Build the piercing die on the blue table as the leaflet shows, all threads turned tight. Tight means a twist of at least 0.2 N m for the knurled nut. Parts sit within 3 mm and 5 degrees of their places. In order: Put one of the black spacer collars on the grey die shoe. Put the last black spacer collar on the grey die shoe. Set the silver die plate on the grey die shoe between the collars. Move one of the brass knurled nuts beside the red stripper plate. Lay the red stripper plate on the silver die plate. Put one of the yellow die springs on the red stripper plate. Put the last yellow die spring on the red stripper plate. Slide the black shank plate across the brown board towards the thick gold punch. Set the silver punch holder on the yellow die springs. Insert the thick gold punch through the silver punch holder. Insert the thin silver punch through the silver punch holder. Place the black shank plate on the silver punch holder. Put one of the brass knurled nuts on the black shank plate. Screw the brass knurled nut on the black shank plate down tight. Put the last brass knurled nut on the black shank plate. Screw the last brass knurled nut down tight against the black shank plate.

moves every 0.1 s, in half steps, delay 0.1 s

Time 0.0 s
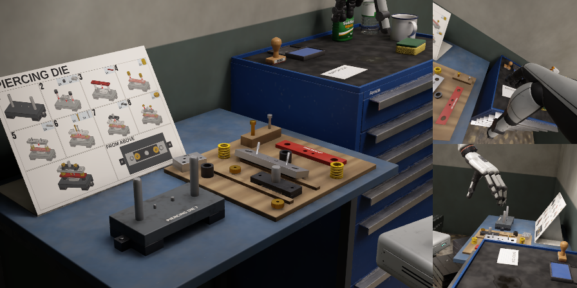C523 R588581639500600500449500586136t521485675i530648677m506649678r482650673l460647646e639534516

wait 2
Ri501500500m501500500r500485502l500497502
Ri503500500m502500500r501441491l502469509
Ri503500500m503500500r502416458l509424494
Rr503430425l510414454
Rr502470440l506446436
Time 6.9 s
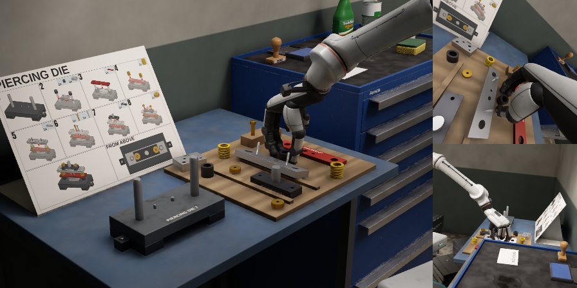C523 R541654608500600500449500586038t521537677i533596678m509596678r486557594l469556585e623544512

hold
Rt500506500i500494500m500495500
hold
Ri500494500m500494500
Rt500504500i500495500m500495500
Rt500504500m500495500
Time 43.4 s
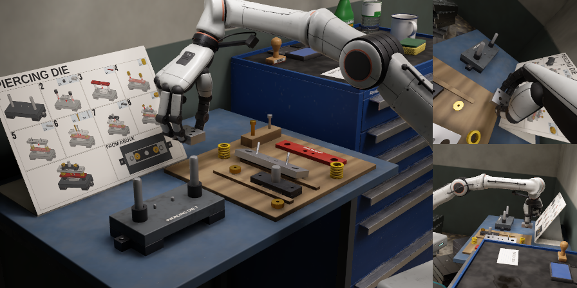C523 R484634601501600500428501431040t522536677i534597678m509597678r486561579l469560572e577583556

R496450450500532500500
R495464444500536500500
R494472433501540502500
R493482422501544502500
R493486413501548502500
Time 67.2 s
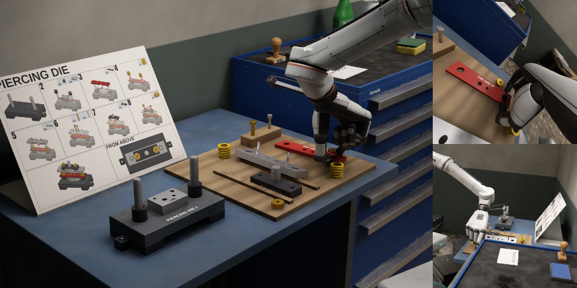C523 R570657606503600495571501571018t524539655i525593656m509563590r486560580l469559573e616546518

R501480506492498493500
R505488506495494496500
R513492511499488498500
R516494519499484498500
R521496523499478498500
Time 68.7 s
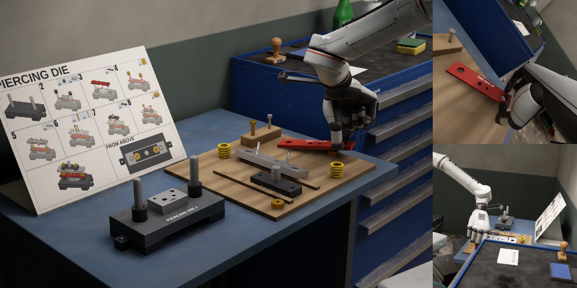C523 R578654616511599493546501589018t524539656i525593656m509564589r485561580l469559572e620545517

R504502498t502521490i502481492
R504502498502500504500
hold
hold
hold
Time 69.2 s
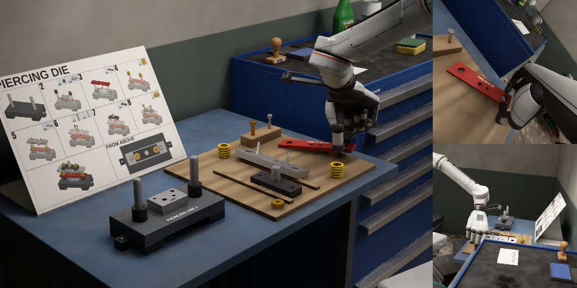C523 R578655616508600494546502589018t524539655i524593657m509564589r485561580l469559572e621545515

hold
R500498500t501511496i502490496
Rt500500501i500499500
Rt500499500i500501500
Rt500498500i500502500
Rt500497500i500503500
Rt499493499i499507499m500499506r500497504l501498504
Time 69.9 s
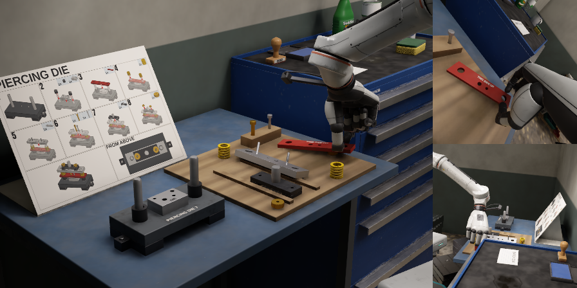C523 R578654616508600494546501589019t524538656i524594657m509564589r485561580l469559572e621545515

Rm500499508r500498504l500498504
Rm500499508r500497509l501496505
Rt500499500m499500509r500500506l501499507
Rm499500508r500499504
R502496499m500499506r500500503
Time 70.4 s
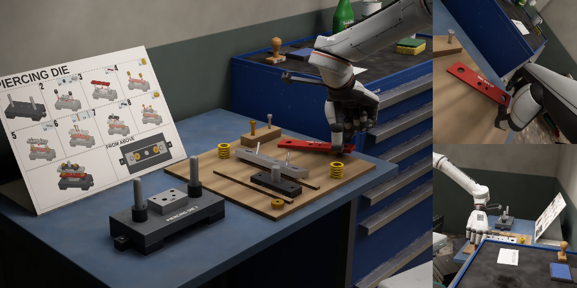C523 R578654616508600494546501589029t523532655i523601656m509562599r486558588l469555579e621545515

R502488499m500499503r500500503l501500503
R502478499r500500503
R502470499r500500503
R502474499r500499502
hold
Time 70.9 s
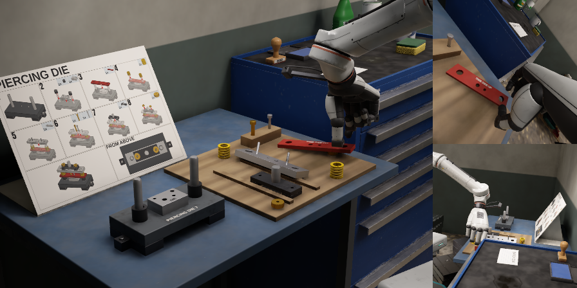C523 R578650616508600494546501589028t523532655i523601656m509561605r486558593l470556584e622545514

hold
hold
R500494500
R500488500
hold
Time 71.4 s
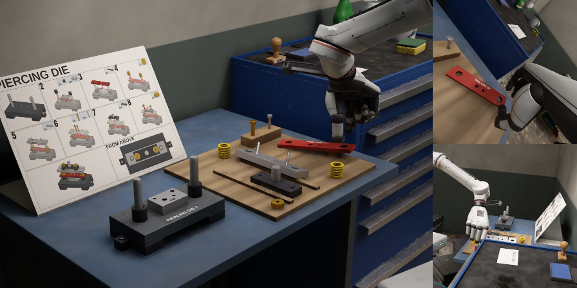C523 R578649616508600494546501589028t523532655i523601656m509561605r486557594l470556584e622545513

hold
hold
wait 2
R504500498
hold
hold
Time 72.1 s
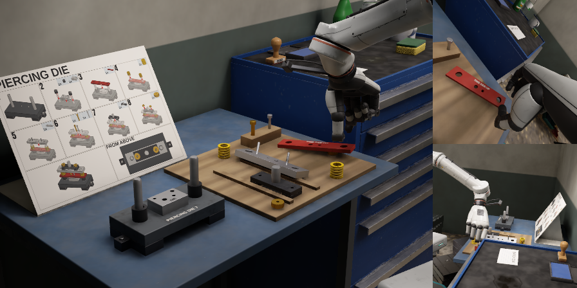C523 R578648616508600494546501589028t523532655i523601656m509561605r486557594l470556584e623545513

hold
Rt500499502i500502503m500500502
Rt500492511i500512514m499502517
Rt501477520i504529521m498517546
Rt503462518i504539515m499558565
Rt501464508i507531505m501575552
Rt498478501i508515500m502560523
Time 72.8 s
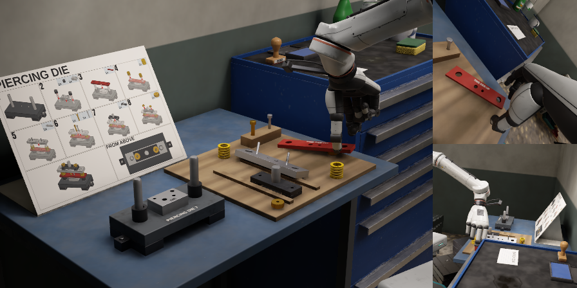C523 R578648616508600494546501589096t525500677i526639678m507597668r486557594l470556584e623545513

Rt496492499i506505499m502535503
Rt497496499i503501500m501516499
hold
R500492500t500508501i501497500m500493500
R495476503t500515501i500490500m500488500
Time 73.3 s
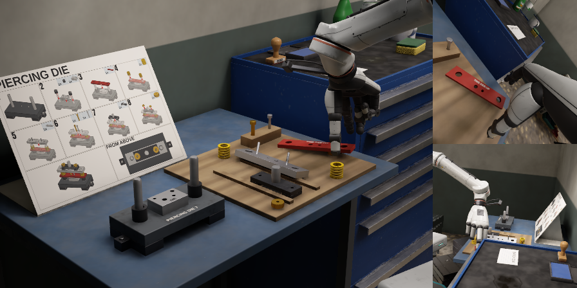C523 R578648616508600494546501589136t521485675i533648677m509649678r486557594l470556584e623545513

R482464509t500516501i500488500m500488500
R458468520t500512500i500489500m500488500
R439484530501500497500t500512500i500488500m500488500
R434502534t500514500i500488500m500488500
R445520529502498499500t500513500i500489500m500488500
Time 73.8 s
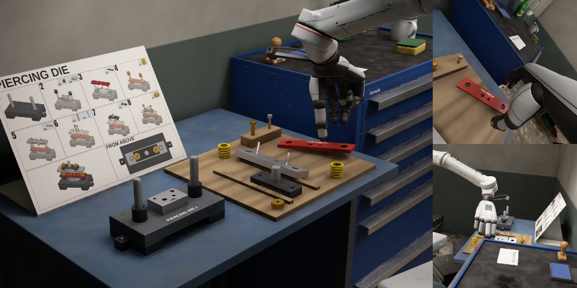C523 R568641621509599495546500589098t522508677i533627678m509628678r486557594l470556584e618546517

R468530517t500511500i500488500m500488500
R489530506t500510500i500488500m500488500
R500516500t500509500i500488500m500488500
Rt500509500i500488500m500488500
Rt500499500i500499500m500499500
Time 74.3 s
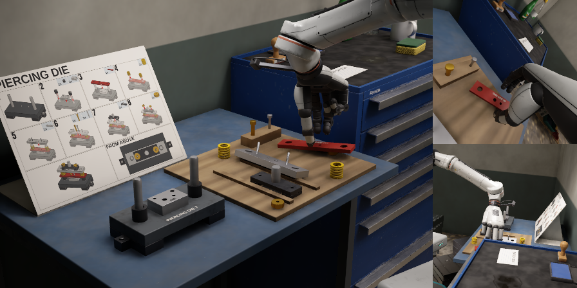C523 R561647624510599495545500589062t522525677i533608678m509608678r486557594l470556584e611548524

Rt500510499i500494499m500495499r500500498l500500498
Rt500501500i500497500m500497500r501500500l500500501
Rt500503500r500500501l500500501
Rt500507499i500496500m500496500r500500499l501500500
Rt500499500i501500500m500500501r499500500l501500500
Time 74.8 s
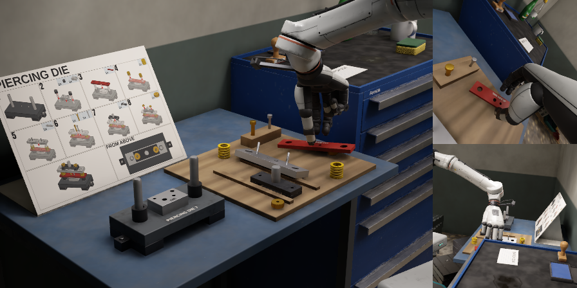C523 R561647624509599495545500589050t522530676i533602678m509602678r486557594l470556585e611548524

Rt500499500i500501500m500501500
Rr500500501
hold
R500504500
R501518502500502500500
R501530502500504500500
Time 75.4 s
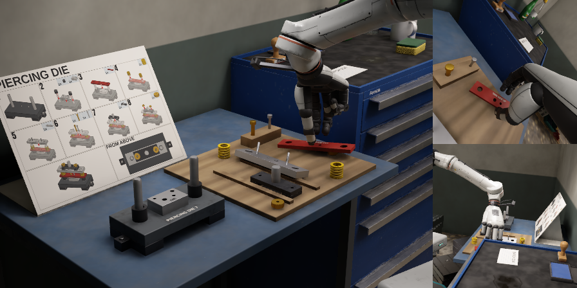C523 R561648625509599495545500589050t521531676i533602678m509602678r486557594l470556585e611548524

R501532502
R502526499
R502514499
hold
hold
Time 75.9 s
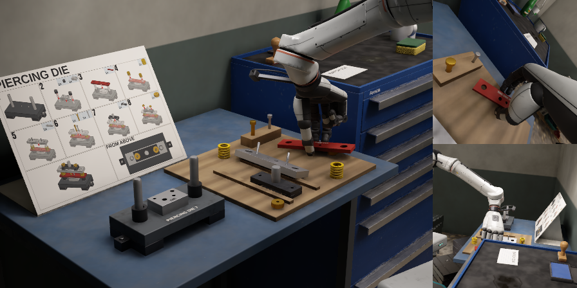C523 R561655625509599495547500589050t521531676i533602678m509602678r486557594l470556585e609549527

Rt500503500i500497500m500496500
Rt500505500i500496500m500495500
hold
Rt500504500i500496500m500495500
Rt500503500i500496500m500495500
Rt500498500i500495500m500495500
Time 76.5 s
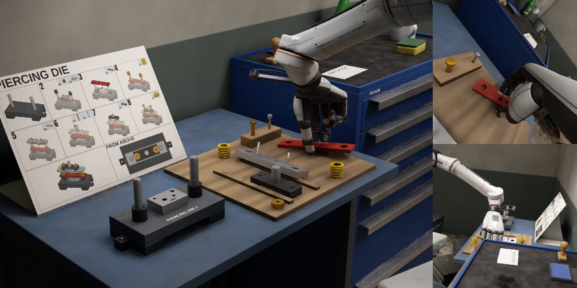C523 R561655625509599496547500588041t522535676i533598678m509597678r486557594l470556585e609549527

Ri500495500m500501500
Ri500495500m500501500
Ri500498500
Rt501510498i500496498m500494498r500500499l500500499
Rt502523495i499489497m500488496r500500496l500500496
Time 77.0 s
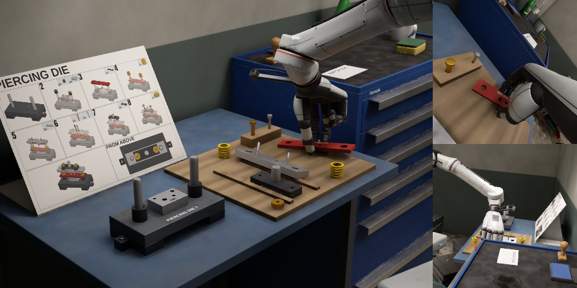C523 R561655625509599496547500588040t521534676i533594678m509596678r486557594l470556585e609549527

Rt503535490i498483495m499483494l501500496
Rt503534490m499483494r500500496l501501496
Rt503534489i498482494m499482493r500500496l501501496
Rr500500496
Rr500501496l500501497
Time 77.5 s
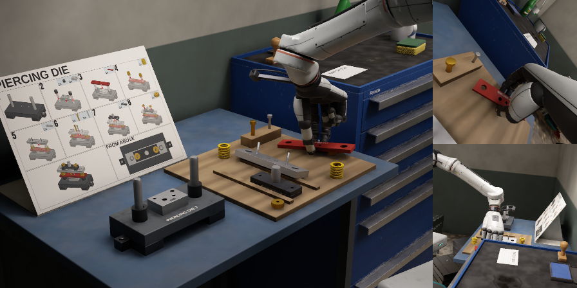C523 R561655625509599496547500589034t522538676i534593678m509593678r486557589l470556580e609549527

Ri497483495r500501496l500501497
R501492497
R500470496r499501496l500501497
R493444490501498502500
R476420476501494502500
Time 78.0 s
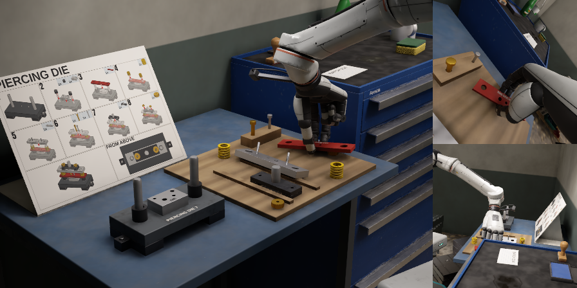C523 R561653625509599495547500588034t522538676i533593678m509593677r486558582l469558575e610549526

R459420456501488502500i498482495r500502499l500501499
R443440439501480502500
R433462429499474503500
R430472426499470503500r499502499
R429474424499466503500
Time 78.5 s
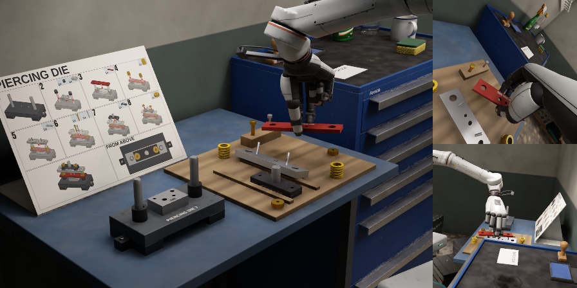C523 R549637612508600497533500594034t522537676i534592678m509593677r486560580l469559573e614546517

R431476423499466503500
R432476425499466503500
R430474426498466505500
R429474424498466505500
R428474423498464505500
